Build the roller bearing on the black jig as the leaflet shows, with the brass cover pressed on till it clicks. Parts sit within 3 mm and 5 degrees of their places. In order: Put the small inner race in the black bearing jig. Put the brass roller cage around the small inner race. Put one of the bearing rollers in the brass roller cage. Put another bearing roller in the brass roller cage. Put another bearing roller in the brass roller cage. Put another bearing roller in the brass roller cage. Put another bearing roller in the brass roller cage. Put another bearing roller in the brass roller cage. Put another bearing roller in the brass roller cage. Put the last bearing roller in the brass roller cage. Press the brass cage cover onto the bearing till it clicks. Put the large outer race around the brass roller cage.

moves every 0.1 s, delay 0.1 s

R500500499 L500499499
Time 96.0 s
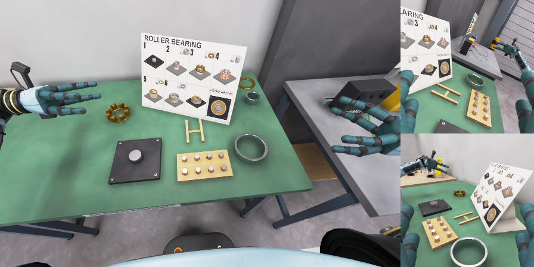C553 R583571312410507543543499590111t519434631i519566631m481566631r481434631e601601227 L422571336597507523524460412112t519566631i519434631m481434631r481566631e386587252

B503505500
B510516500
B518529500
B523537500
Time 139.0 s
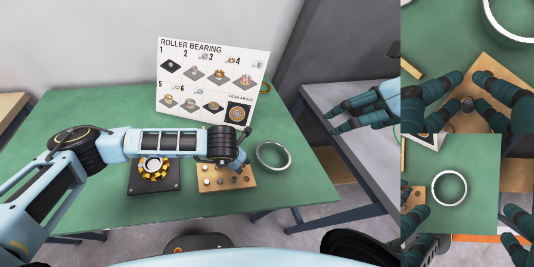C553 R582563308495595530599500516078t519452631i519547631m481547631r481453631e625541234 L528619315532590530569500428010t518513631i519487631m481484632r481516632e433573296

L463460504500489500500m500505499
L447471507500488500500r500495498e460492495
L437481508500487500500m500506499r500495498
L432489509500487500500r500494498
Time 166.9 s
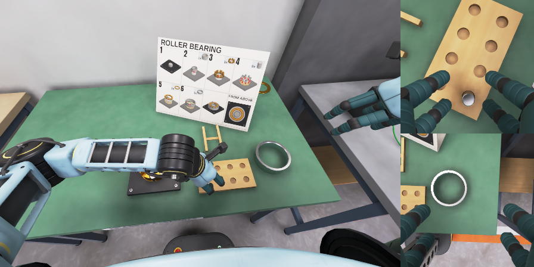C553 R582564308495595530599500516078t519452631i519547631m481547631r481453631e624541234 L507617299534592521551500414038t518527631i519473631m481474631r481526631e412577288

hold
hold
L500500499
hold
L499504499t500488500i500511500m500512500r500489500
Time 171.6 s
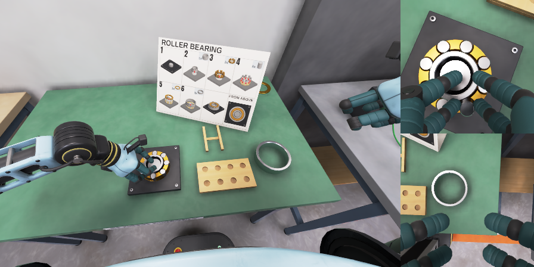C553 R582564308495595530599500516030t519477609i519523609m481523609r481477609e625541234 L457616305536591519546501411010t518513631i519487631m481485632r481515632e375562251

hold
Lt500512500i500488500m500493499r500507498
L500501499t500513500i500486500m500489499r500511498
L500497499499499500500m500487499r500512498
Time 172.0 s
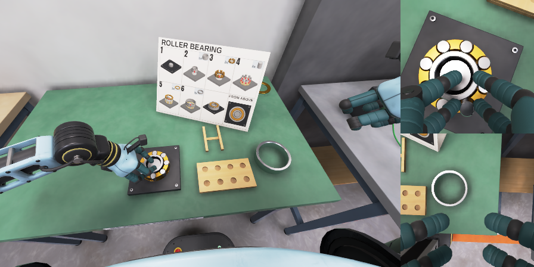C553 R582564308495595530599500516030t519477609i519523609m481523609r481477609e625541234 L457616305535592519546501411021t518519631i519482631m481484630r481517631e375563251

L498490500500497500500m500487500r500508500
L493482504500493499500t500502500i500498500m500493501
L484477510500486499500m500499501r500501501
L473476518500481499500
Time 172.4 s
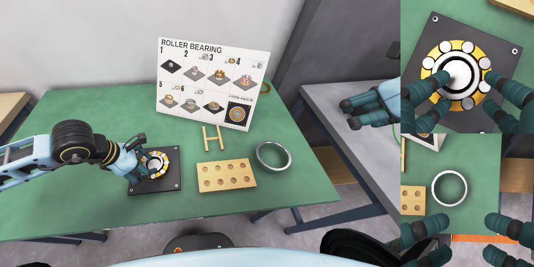C553 R582564308495595530599500516030t519477609i519523609m481523609r481477609e625541234 L456614305535592520548500412037t518526631i519474631m481472630r481527630e375562250

L464478525501477500500m500502500
L457480531501476500500
L451482535501475500500
L450485535501475500500
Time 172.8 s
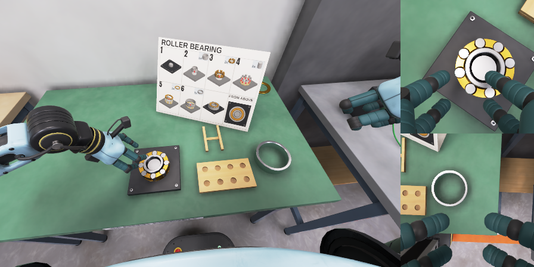C553 R582564308495595530599500516030t519477609i519523609m481523609r481477609e625541234 L445606314530591528569500428037t518527631i519474631m481473631r481527631e373557246

L453489533501474500500
L456491530501475500500
L458493530501475500500
L463495526501478500500
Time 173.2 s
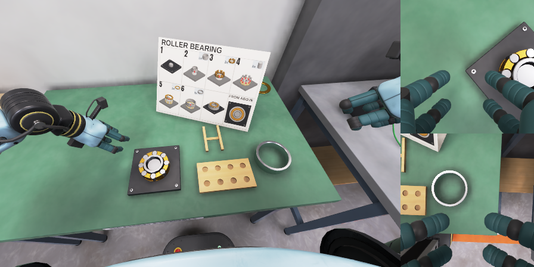C553 R582564308495595530599500516030t519477609i519523609m481523609r481477609e625541234 L431603324522591535585500447037t518527631i519474631m481473631r481527631e372556244

L471496521501482500500
L480498514501488500500
hold
hold
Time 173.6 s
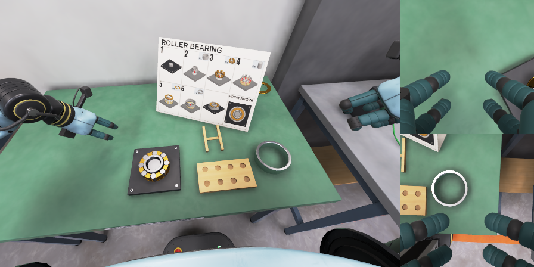C553 R582564308495595530599500516030t519477609i519523609m481523609r481477609e625541234 L420601332514591540594499467037t518527631i519474631m481473631r481527631e373556245

hold
hold
hold
B500498506
B500494517
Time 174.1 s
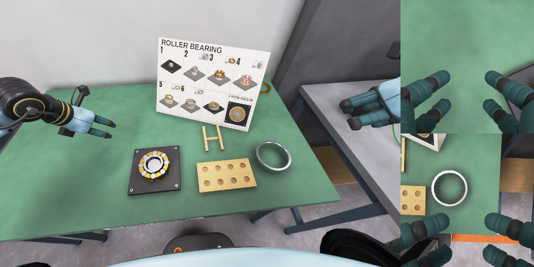C553 R582564308495595530599500516030t519477609i519523609m481523609r481477609e625541234 L420601333514591540595500468037t518527631i519474631m481473631r481527631e373556244

B501488531
B501484542
B502480553
B502477562
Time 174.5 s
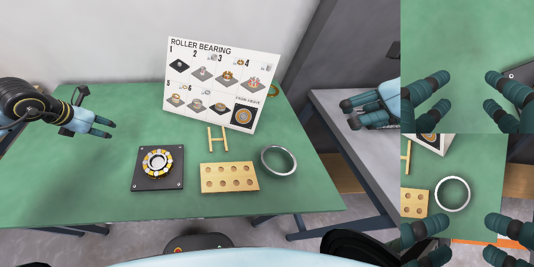C553 R582563308495595530599500516030t519477609i519523609m481523609r481477609e626541234 L420602333514591540595500468037t518527631i519474631m481473631r481527631e373556245

B503473571
B503472576
B503470580
B503470581
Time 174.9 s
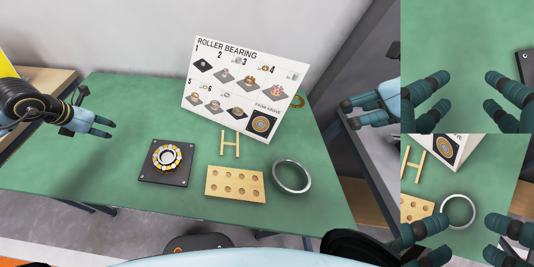C553 R582564308495595530599500516030t519477609i519523609m481523609r481477609e625541234 L420601333514591540595500468037t518527631i519474631m481473631r481527631e373556245

L500499499 B503470581
B503471578
B503473573
B503475566
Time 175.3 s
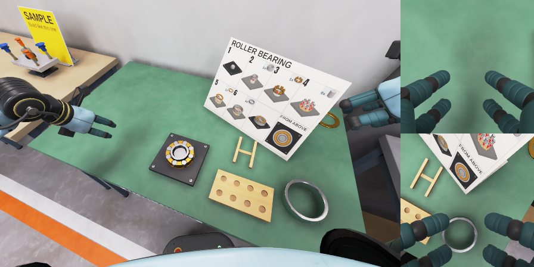C553 R582564308495595530599500516030t519477609i519523609m481523609r481477609e625541234 L419601333514591540595500468037t518527631i519474631m481473631r481527631e373556245

B502478558
B501482548
B501487536
B501492523
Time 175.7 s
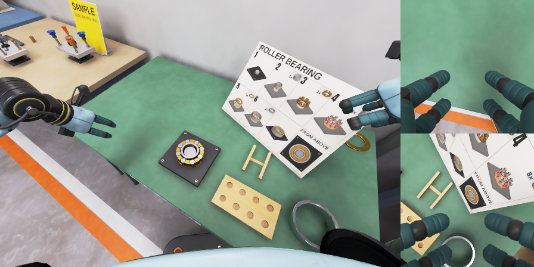C553 R582564308495595530599500516030t519477609i519523609m481523609r481477609e625541234 L419601333514591540595500468037t518527631i519474631m481473631r481527631e372556245

B500496511
hold
hold
hold
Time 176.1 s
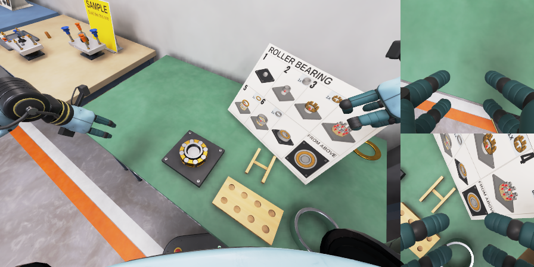C553 R582564308495595530599500516030t519477609i519523609m481523609r481477609e625541234 L420601333514591540595500468037t518527631i519474631m481473631r481527631e373556245

hold
hold
R506503494500502500500
R514508488499504501500
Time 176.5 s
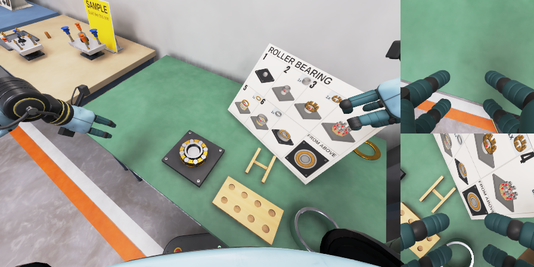C553 R582564308495595530599500515030t519477609i519523609m481523609r481477609e625541233 L420601333514591540595500468037t518527631i519474631m481473631r481527631e373556245

R528516477498509501500
R540523469497513502500
R549529464496516502500
R554532464495518502500e473500442
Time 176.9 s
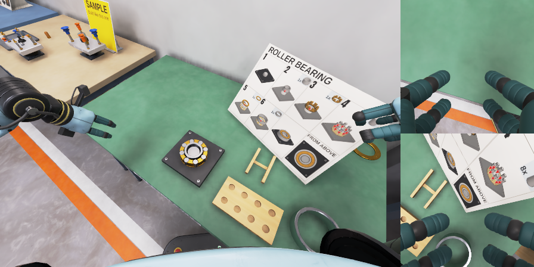C553 R593570300497596528600502504030t519477609i519523609m481523609r481477609e620540216 L420601333514591540595500468037t518527631i519474631m481473631r481527631e373556245

R557535467495520502500e474502453
R559537471494521502500e478500465
R561539477494522502500e485499479
R562540483493523502500
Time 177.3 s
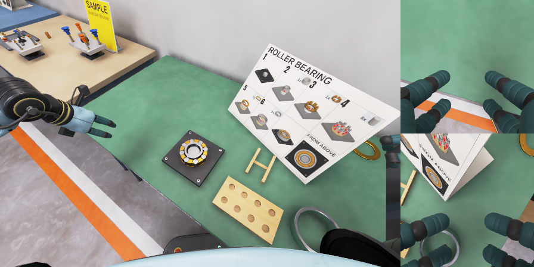C553 R612582291499597523598505481030t519477609i519523609m481523609r481477609e613540203 L420601333514591540595500468037t518527631i519474631m481473631r481527631e373556245

R563542491493524501500
R562543499493524501500
R561543509494523501500
R559543518494523501500
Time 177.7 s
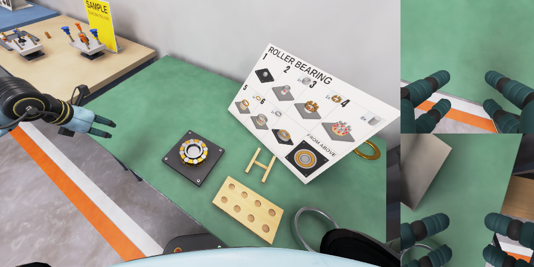C553 R631595290501599516590506456030t519477609i519523609m481523609r481477609e615539206 L420601333514591540595500468037t518527631i519474631m481473631r481527631e373556245

R556542527494522501500
R553541535494521501500
R548540543495520500500
R544538550495520500500
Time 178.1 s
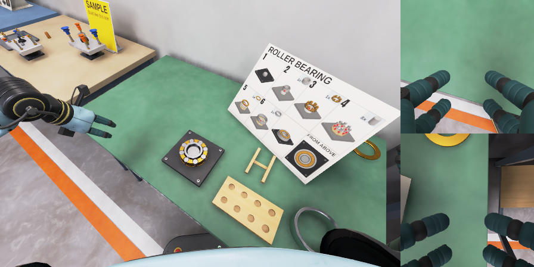C553 R649609299500600508577505436030t519477609i519523609m481523609r481477609e623541224 L419601333514591540595500468037t518527631i519474631m481473631r481527631e372556245

R539536555496519500500
R535534558496518500500
R529535554496517500500
R522535546497515500500
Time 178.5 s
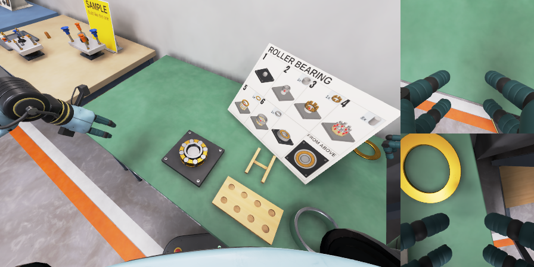C553 R661620316499600503562502422030t519477609i519523609m481523609r481477609e626549249 L419601333514591540595500468037t518527631i519474631m481473631r481527631e372556245

R514533533498513499500
R507529520499509499500
R502519509
R499510504500503499500
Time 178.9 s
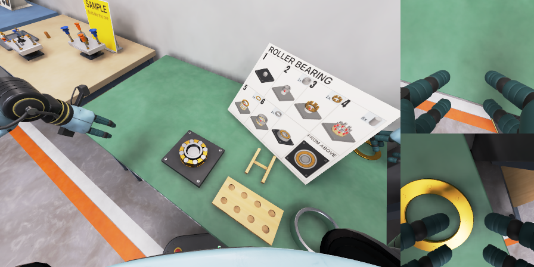C553 R665629324499600500553501415030t519477609i519523609m481523609r481477609e623555262 L419601332514591540595500468037t518527631i519474631m481473631r481527631e372556244

R498503502500501499500
hold
R499500500
hold
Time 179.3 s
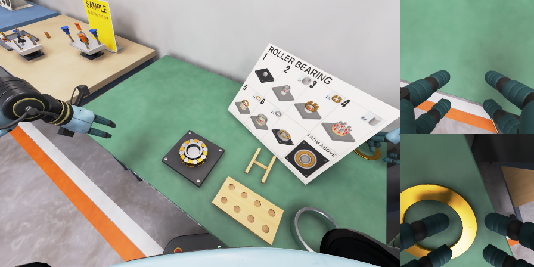C553 R665631325500600500552500415030t519477609i519523609m481523609r481477609e622556264 L419601333514591540595500468037t518527631i519474631m481473631r481527631e372556245

R498502499
R497507499
R496511499
R497513500
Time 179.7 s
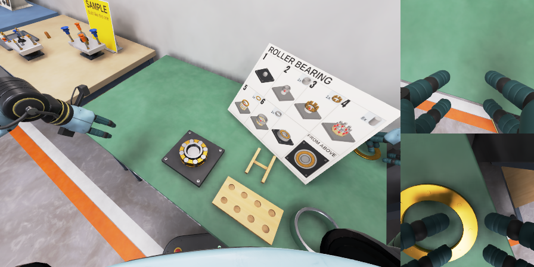C553 R665633325500600500552500415030t519477609i519523609m481523609r481477609e622556265 L419601333514591540595500468037t518527631i519474631m481473631r481527631e372556245

R498511500
hold
hold
hold
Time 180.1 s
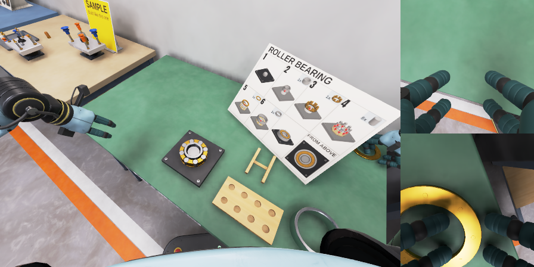C553 R665635325500600500552500415030t519477609i519523609m481523609r481477609e622558266 L420601333514591540595500468037t518527631i519474631m481473631r481527631e373556245

hold
Rt500505500i500495500m500495500r500505500
hold
R500500499t500505500r500505500
Rt500505500i500495500m500496500r500505500
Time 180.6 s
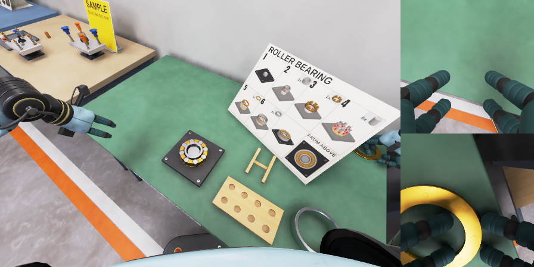C553 R665635325500600500552500415022t519481609i519519609m481519608r481481609e622558266 L420601333514591540595500468037t518527631i519474631m481473631r481527631e373556245

Rt500505501m500496501r500504501
Rt500505501i500496501m500496501r500504501
Rt500505500i500501500m500496500r500505500
Rt500499500m500501500r500505500
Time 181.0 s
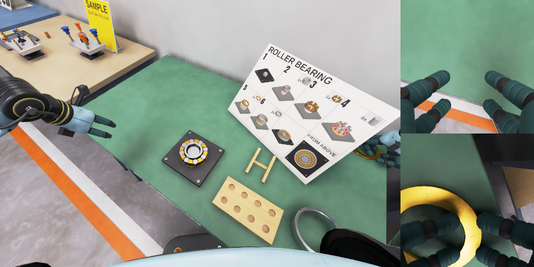C553 R665635325500600500552500415013t519487610i519517609m481515609r481486609e622557266 L420601333514591540595500468037t518527631i519474631m481473631r481527631e373556245

Rt500501499i500497499m500498499r500501499
R500500498t500503498i500493497m500495497r500503497
Ri500494497
Ri500496498
Ri500496498r500504497
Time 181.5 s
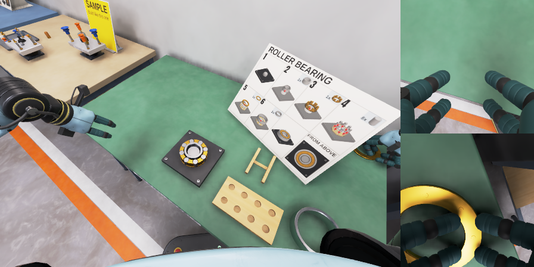C553 R665635325500600500552500415012t519487609i519515608m481514608r481486609e622557265 L420601333514591540595500468037t518527631i519474631m481473631r481527631e372556245

Rt500504498i500495498m500495498r500505497
Rt500504497m500495497r500506496
hold
Rt500505496i500494497m500494496r500507495
hold
Rt500506496i500493496m500493496r500508494
Rt500505497i500494497m500494497r500507495
Rt500506496i500493496m500493496r500508494
Lt500504501i500496501m500497501r500503501
Lt500521502i500479502m500479502r500521502
Lt500542497i500454496m500454496r500546496
Lt500556484i500443485m500442484r500557485
Lt500546479i500451479m500451479r500549479
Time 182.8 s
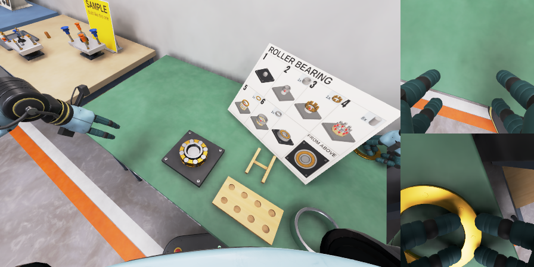C553 R665635325500600500552500415012t519487609i519515608m481514608r481486609e622557265 L420601333514591540595500468078t518548633i519454633m481454633r481546634e372556245

Lm500471483
hold
hold
Lt500504497
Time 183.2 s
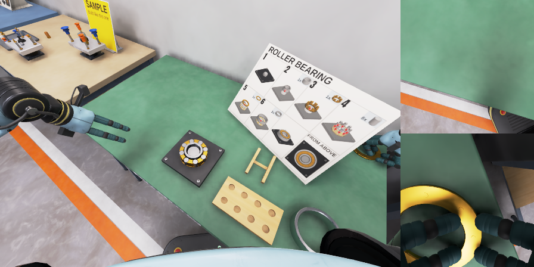C553 R665635325500600500552500415012t519487609i519515608m481514608r481486609e622557265 L420601333514591540595500468112t518590616i519407614m481407614r481593614e372556245

R499496499t500504497i500496499m500496498r500506496 Lt500487508i500513508m500513508r500487508
R499490499 Lt500487509i500513509
R499479498 Lt500488507i500513508r500488507
R498467497 Lt500493504i500510506m500511506r500489506
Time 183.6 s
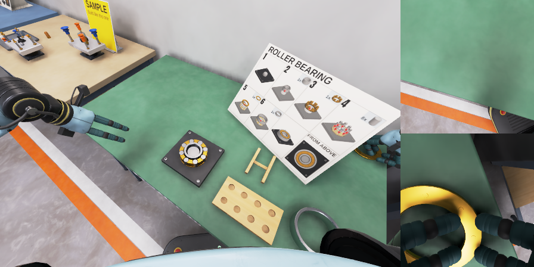C553 R664633325500600500552500415012t519487609i519515609m481515609r481486609e622556264 L419601332514591540595500468112t518580623i519418621m481417621r481582621e372556244

R495456491500498500500 Lt500498501i500506503m500505503r500494504
R492450483500495500500t500505497i500495498m500495497r500507495 Lt500495502i500510505m500510505r500489506
R488451472500490500500t500505496i500494497m500494497r500507494 Lt500499501i500501501m500501501r500501500
R483458462500486500500t500506496i500493496m500493496r500508494 Lt500495503i500506503m500506503r500496502
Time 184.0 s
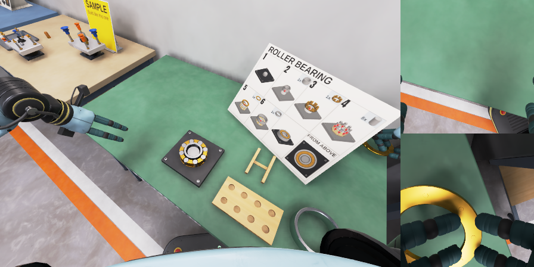C553 R663621322501600500554500416012t519487609i519515609m481515609r481487609e624553258 L419601332514591540595500468112t518575625i519426626m481425625r481574626e372556244

R479465455500483501500 Lt500500501i500499500m500500501r500501500
R476470451500481501500 Lt500497501i500505502m500504502r500494503
R473472450500480501500 Lt500502499i500498499m500499500r500501500
R471473450499479501500e492485445
